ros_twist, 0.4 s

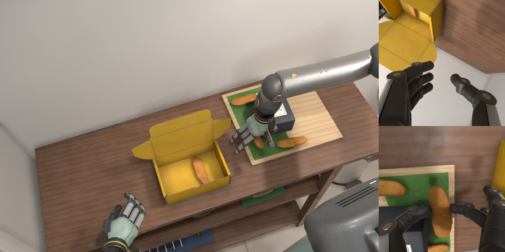R 517 -193 63, 3 7 -100, 25 97 7, 27, tips 0 -25 129, 23 79 144, 0 20 130, -23 79 145. L 498 298 209, 75 -44 -50, 22 87 -44, 31, tips 0 25 145, 23 -23 146, 0 -23 146, -23 -23 146. Base. Camera 70 283 1226, 46 -23 -86, -54 -84 -6

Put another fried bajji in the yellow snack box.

right_twist: {linear: {x: -0.128, y: -0.057, z: 0.153}, angular: {x: -0.14, y: 0.04, z: -0.01}}
right_gripper: {position: 0.012}
right_thumb: {thumb_x: 0.000, thumb_y: 0.000, thumb_z: 0.000}
right_index: {index_x: 0.000, index_y: 0.000, index_z: 0.000}
right_middle: {middle_x: 0.000, middle_y: 0.000, middle_z: 0.000}
right_ring: {ring_x: 0.000, ring_y: 0.000, ring_z: 0.000}
left_twist: {linear: {x: 0.000, y: 0.002, z: -0.001}, angular: {x: 0.00, y: 0.00, z: 0.00}}
left_gripper: {position: 0.031}
left_thumb: {thumb_x: 0.000, thumb_y: 0.000, thumb_z: 0.000}
left_index: {index_x: 0.000, index_y: 0.000, index_z: 0.000}
left_middle: {middle_x: 0.000, middle_y: 0.000, middle_z: 0.000}
left_ring: {ring_x: 0.000, ring_y: 0.000, ring_z: 0.000}
cmd_vel: {linear: {x: 0.000, y: 0.000}, angular: {z: 0.000}}
